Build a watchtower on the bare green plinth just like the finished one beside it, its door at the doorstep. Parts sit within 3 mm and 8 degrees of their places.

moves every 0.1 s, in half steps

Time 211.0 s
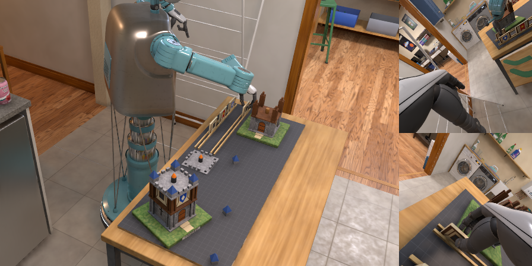C535 R578751668500600500589500455016t515531625i524562626m507563625e556688608 L488710774500600500400500508064t515508624i515400626m506457574e407703772

Rt500505500i500494500m500495500
Rt500505500i500494500m500495500
Rt500505500i500494500m500495500
Rt500505500i500494500m500495500
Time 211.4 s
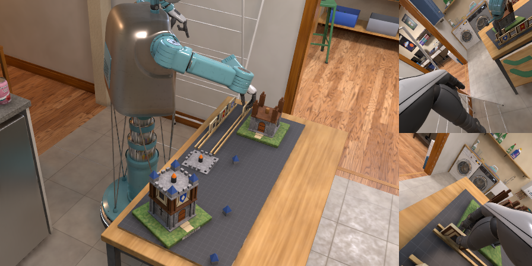C535 R578751668500600500589500455006t515536625i524556626m507557626e556688608 L488710774500600500400500508064t515508624i515400626m506457574e407703772

Rt500500499i500499500m500495500
Rt501505498i499497498m500499499
R500502500t501510497i499495498m499498498
Rt501514496i499494498m499497498
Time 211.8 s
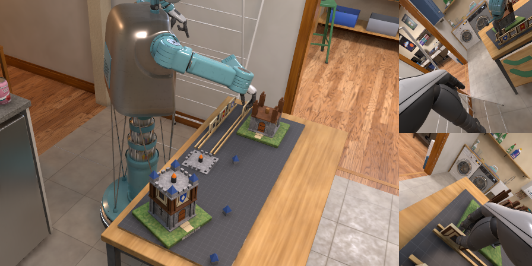C535 R578751668500600500589500455004t515536625i524555626m506556625e556688608 L488710774500600500400500508064t515508624i515400626m506457574e407703772

Rm499496498
R500498500
R501494498i498493497
R502482496
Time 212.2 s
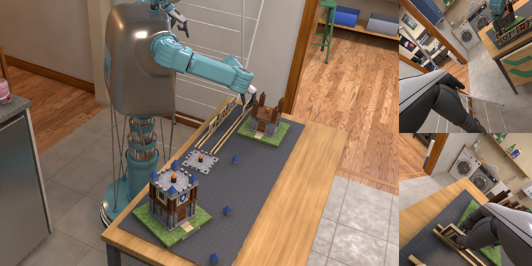C535 R578750667500600500589500455004t515537625i525555626m506556625e556688607 L488710774500600500400500508064t515508624i515400626m506457574e407703772

R502458490
R505432480502500501500e512462475
R509408471e517428468
R511394467e517396468
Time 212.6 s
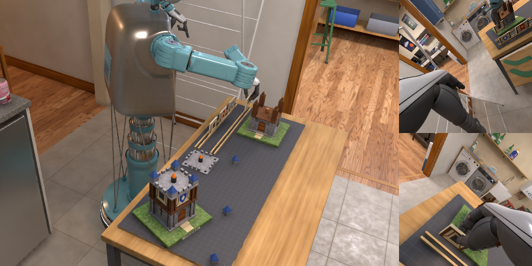C535 R579735663500600501589500455003t514537624i524555625m506556625e558680602 L488710773500600500400500508064t515508624i515400626m506457574e407703772

R512390459e510384465
R514396451e499390455
R516404441e488410444
R520412432
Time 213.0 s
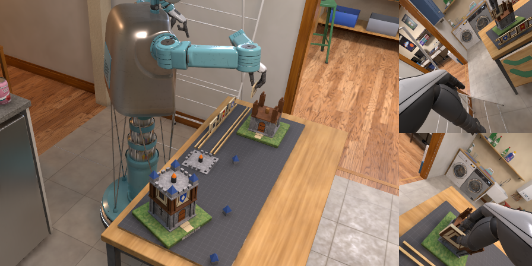C535 R582713652500600501589500455003t514537624i524555625m506556625e558657592 L488710774500600500400500508064t515508624i515400626m506457574e407703772

R522426424
R523446427
R517488444498502499500
R511524467
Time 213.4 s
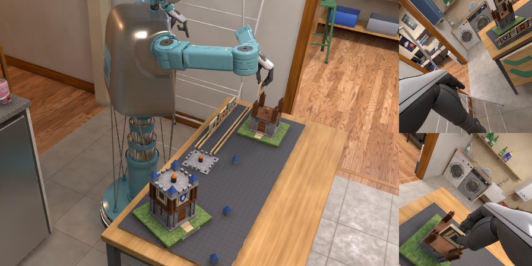C535 R586706638500600501589500455003t514537624i524555625m506556625e554653578 L488710773500600500400500508064t515508624i515400626m506457574e407703772

R504534486
R503522495
hold
R500502500
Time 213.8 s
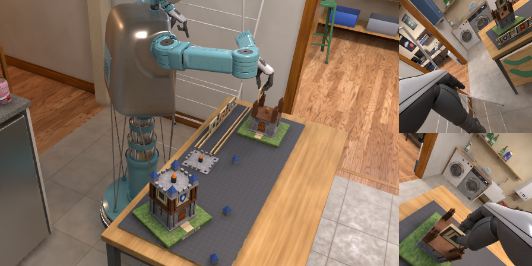C535 R586710637500600500589500455003t514537624i524555625m506556625e553655576 L488710774500600500400500508064t515508624i515400626m506457574e407703772

hold
hold
R501502503497508501500
R502504505496514500500m500495497
R502504505496510498500
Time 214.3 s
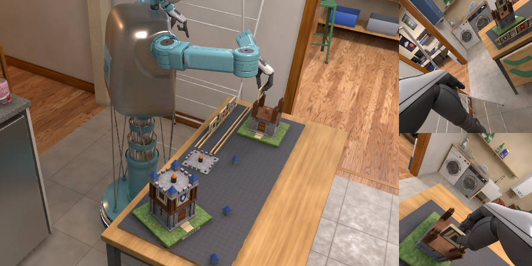C535 R586710638500600498586499449003t514537624i524555625m506556625e554656579 L488710774500600500400500507064t515508624i515400626m506457574e407703772

R499504502
R499504497e500496504
R500506500e500496500
R501508503e501500503
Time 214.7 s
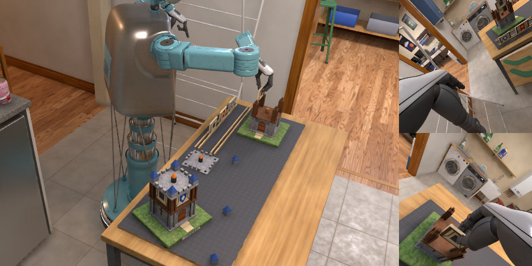C535 R586711638501600498586498449003t514537624i524555625m506556625e555655580 L488710774500600500400500507064t515508624i515400626m506457574e407703772

R500512500
hold
hold
hold
R500506500
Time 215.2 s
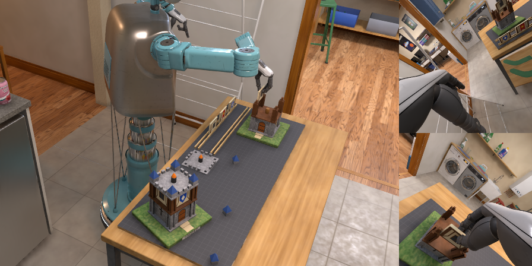C535 R586713638501600498586498449003t514537624i524555625m506556625e555656580 L488710774500600500400500508064t515508624i515400626m506457574e407703772

R500516500503500499500
R500532500
R501546498
R500552500
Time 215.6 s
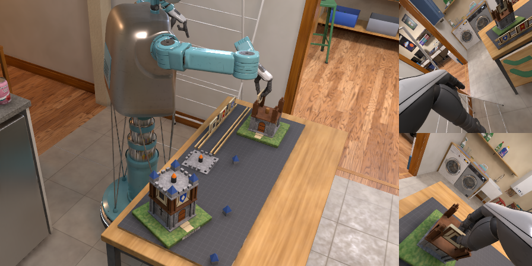C535 R586719638501600499586499449003t514537624i524555625m506556625e555659579 L488710774500600500400500508064t515508624i515400626m506457574e407703772

R500548500
R500534500
R500518500
R500506500
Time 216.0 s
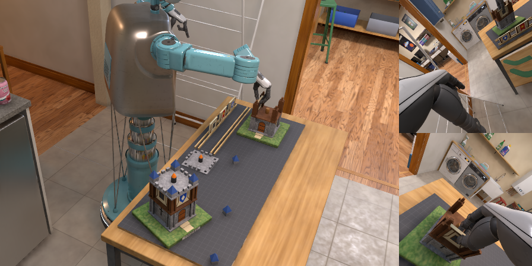C535 R586726638501600499586499449003t514537624i524554625m506556625e556663580 L488710774500600500400500508064t515508624i515400626m506457574e407703772

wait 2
Rt501506498i499497499m500497499
Rt500499500i500500501m500499500
Ri500501500m500501500
Rt500499500i500502500m500502500
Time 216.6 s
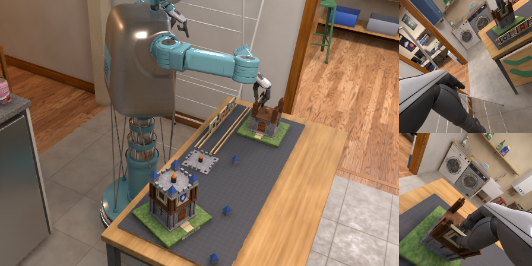C535 R586726638501600499586498449006t514535625i524556626m506557625e555663580 L488710774500600500400500508064t515508624i515400626m506457574e407703772

R500502500t500498500i500502499m500503500
Rt500497500i500503500m500503500
Rt501494500i500508500m500507500
Rm500505500
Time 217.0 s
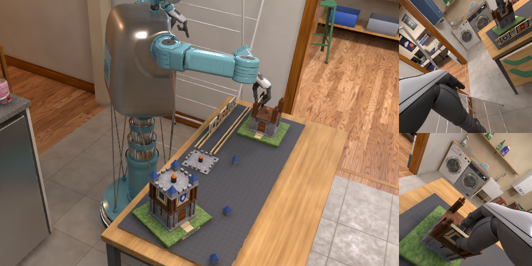C535 R586727638501600499586499449016t514531625i524561626m506562625e556663580 L488710774500600500400500508064t515508624i515400626m506457574e407703772

Rm500504500
hold
hold
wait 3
R498496499502498501500
